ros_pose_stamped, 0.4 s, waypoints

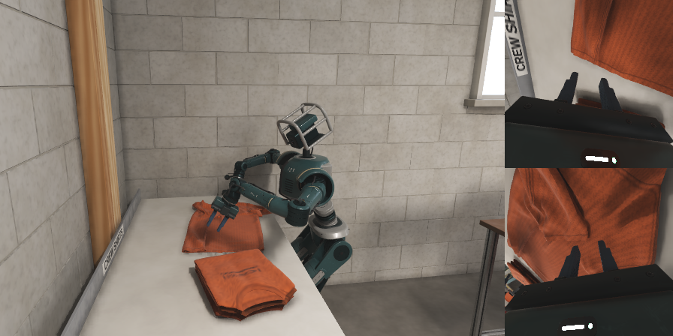R 380 -269 858, 28 40 -87, -42 -77 -48, 34. L 511 271 925, 51 -4 -86, -86 6 -51, 40. Base. Camera 555 1727 1527, -14 -96 -23, -99 14 0
right_pose: {position: {x: 0.3799, y: -0.2693, z: 0.8582}, orientation: {x: -0.937, y: 0.245, z: -0.086, w: 0.235}}
right_gripper: {position: 0.0341}
left_pose: {position: {x: 0.5106, y: 0.2710, z: 0.9246}, orientation: {x: -0.657, y: 0.706, z: -0.193, w: 0.179}}
left_gripper: {position: 0.0397}
base: {forward: 0.0000, left: 0.0000, turn_left: 0.000}

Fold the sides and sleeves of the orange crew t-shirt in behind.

right_pose: {position: {x: 0.3908, y: -0.3019, z: 0.9107}, orientation: {x: -0.955, y: 0.262, z: -0.098, w: 0.094}}
right_gripper: {position: 0.0371}
left_pose: {position: {x: 0.5109, y: 0.2710, z: 0.9245}, orientation: {x: -0.658, y: 0.706, z: -0.193, w: 0.178}}
base: {forward: 0.0001, left: 0.0000, turn_left: 0.000}
